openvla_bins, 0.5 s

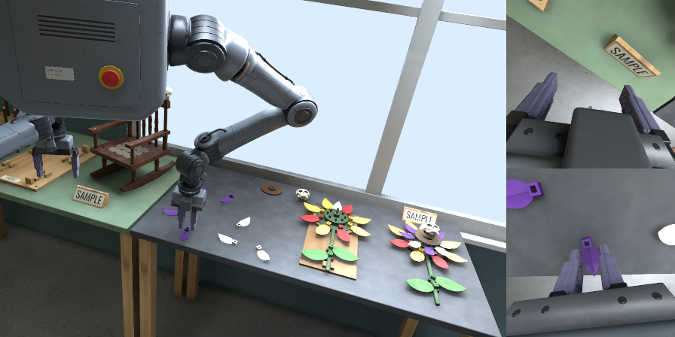R -205 175 1167, -13 88 45, 99 16 -4, 27. L -616 13 1178, -13 89 45, 98 3 21, 94. Base. Camera 739, 13 -89 -45

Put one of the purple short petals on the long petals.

125 134 131 128 127 127 73 128 128 128 128 128 128 255 128 128 128
